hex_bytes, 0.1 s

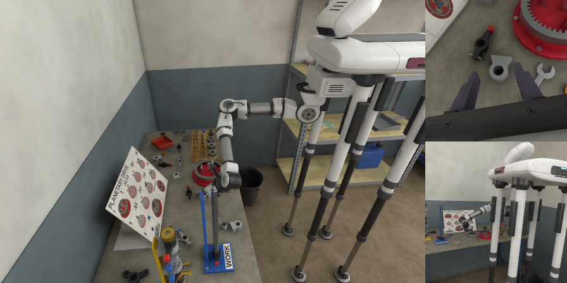R -60 775 776, -51 71 49, 69 0 72, 52. Base. Camera 845, -2 54 84, 100 3 0

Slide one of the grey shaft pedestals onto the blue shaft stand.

80080080080080080085E800800800
